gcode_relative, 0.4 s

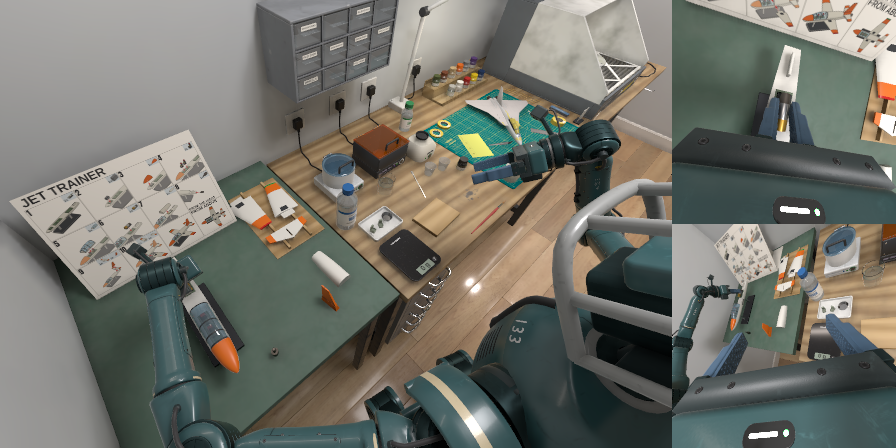R 429 -145 1109, 48 70 -53, 56 -71 -43, 110. L 577 547 890, 51 6 -86, 26 -96 8, 16. Base. Camera 91 378 1582, 55 -28 -78, -42 -91 2

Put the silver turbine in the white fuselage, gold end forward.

T2 G91 G1 X1.5 Y2.9 Z-1.2 A0.0 B-0.1 C0.0 S0.0
